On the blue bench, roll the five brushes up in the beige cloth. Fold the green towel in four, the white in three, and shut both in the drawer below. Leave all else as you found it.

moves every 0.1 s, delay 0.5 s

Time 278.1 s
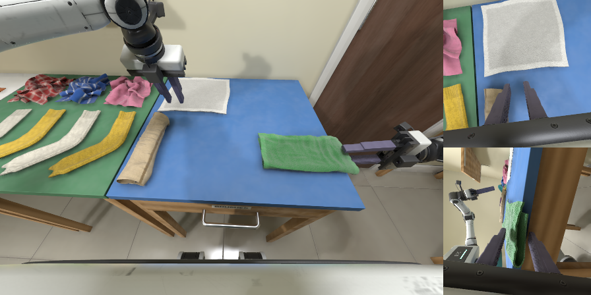C552 R595593319402517505517598499050e636544256 L467570358501593538600500496029e404514291 E500552

R500499500500500500483
R500498500
R500498500500500500492
hold
R499499500500500500493
R499498500
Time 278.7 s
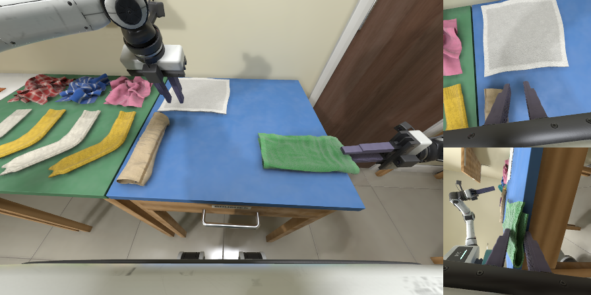C552 R595592319402517505517598499024e636543256 L467570358501593538600500496029e404514291 E500552

R500498500500500500495
R500499500500500500495
R500499500
hold
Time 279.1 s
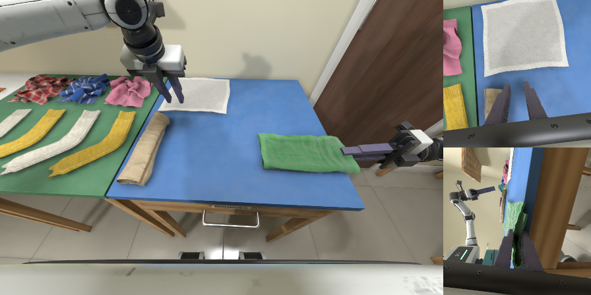C552 R595592319402517505517598499009e636543255 L467570358501593538600500496029e404514291 E500552

hold
hold
R501497500500500498500
R502492500500500496500
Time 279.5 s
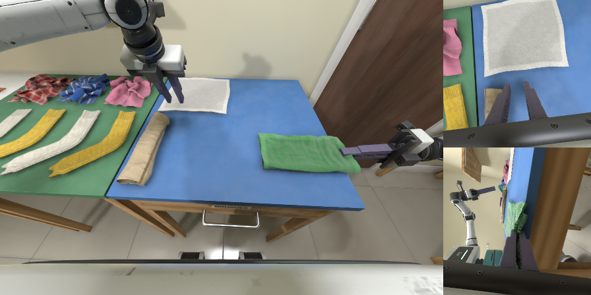C552 R595591319402518505518598499005e637543255 L467570358501593538600500496029e404514291 E500552

R502488500500500494500
R503486500500500492500
R505485500499500490500
R506485499499500489500
R507485499500500488500
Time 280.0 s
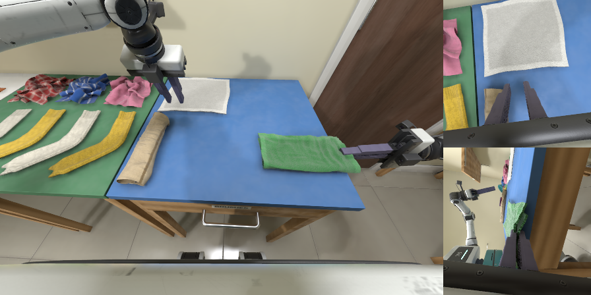C552 R595590319402520505520598499005e637541254 L467570358501593538600500496029e404514291 E500552

R508485500500500488500
R508486500499500488500
R508486500499499487500
R509486499499499486500
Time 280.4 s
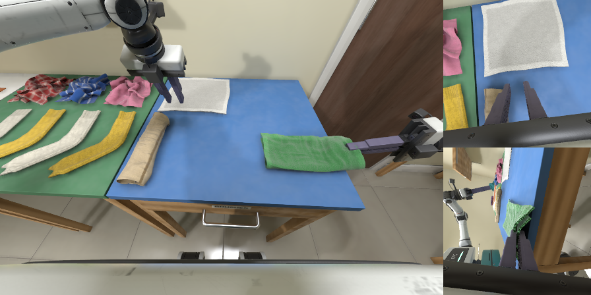C552 R597584319405532505532595498005e640536248 L467570358501593538600500496029e404514291 E500552

R510486499499500486500
R509487499499500487500
R509487500499500487500
R509486500499500487500
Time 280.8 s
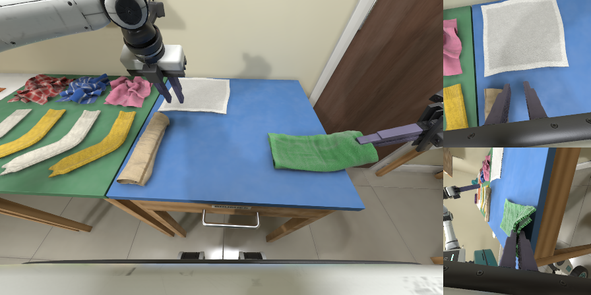C552 R600577319413549505549587498005e641533244 L467570358501593538600500496029e404514291 E500552

R508487499499500487500
R508488500500500488500
R507490500500499489500
R506492500499499491500
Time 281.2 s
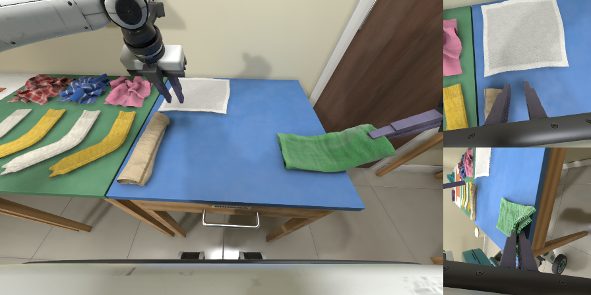C552 R604571319425566504565576497005e641531243 L467570358501593538600500496029e404514291 E500552

R504495500499500494500
R502497500
R501499500500500499500
R500500500
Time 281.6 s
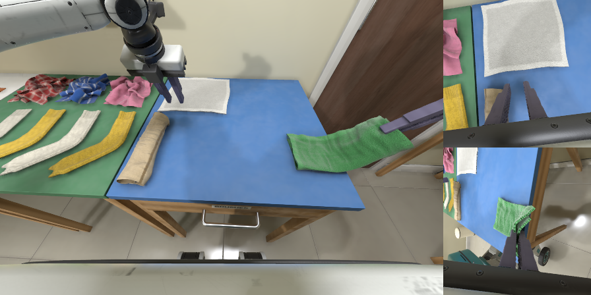C552 R608566319438578504578562496005e641528244 L467570358501593538600500496029e404514291 E500552

hold
hold
hold
hold
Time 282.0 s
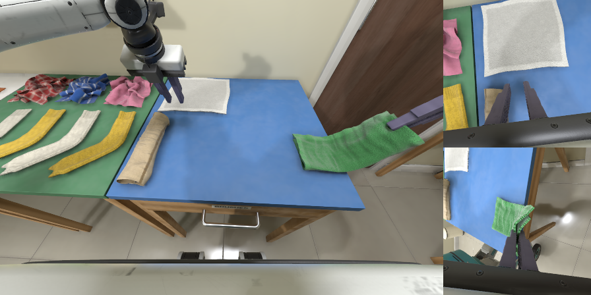C552 R609564319444583503583556496005e640528245 L467570358501593538600500496029e404514291 E500552

hold
R504500500500500498500
R508500499500500496500
R510500499500500494500e499494500
R510500500500500491500
R504500500500500488500
R497501500499500487500
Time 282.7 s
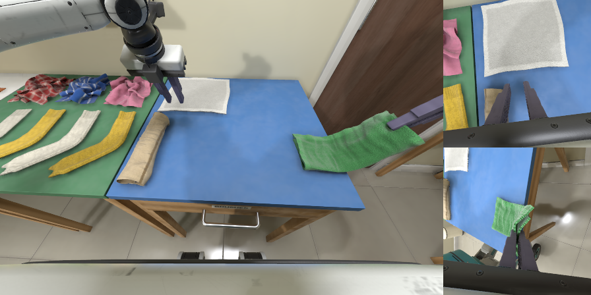C552 R609564319444583502583556496005e640528245 L467570358501593538600500496029e404514291 E500552

R491501501499500487500
R488501501499500488500
R488501500500500489500
R488501500500500489500
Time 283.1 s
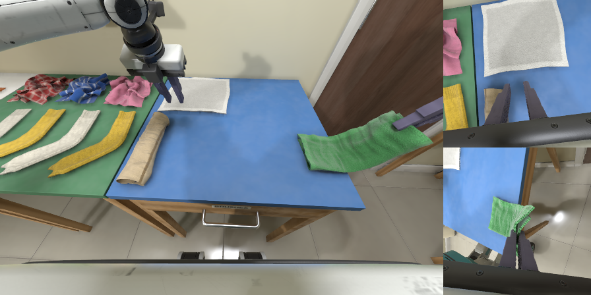C552 R613564319453588503588547496005e640525245 L467570358501593538600500496029e404514291 E500552

R488501501499500488500
R488501501499500488500
R488501501499500488500
R488501500499500489500
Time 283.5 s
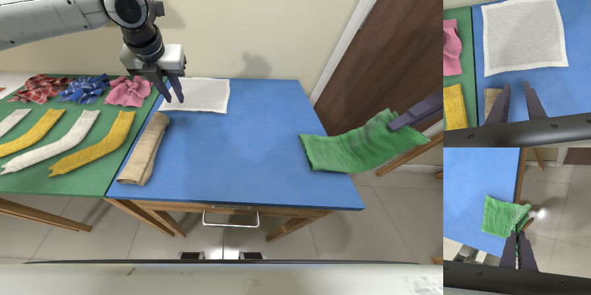C552 R609564319471596501596529495005e639523247 L467570358501593538600500496029e404514291 E500552

R487501500499500489500
R487502500500500489500
R488502501500500489500
R488502501499500490500
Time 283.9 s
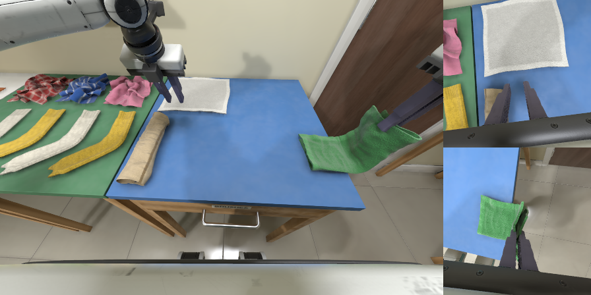C552 R604565319488599501599512495005e637520253 L467570358501593538600500496029e404514291 E500552

R489503500499500491500
R490503500500500492500
R493502500500500494500
R495501500499500496500
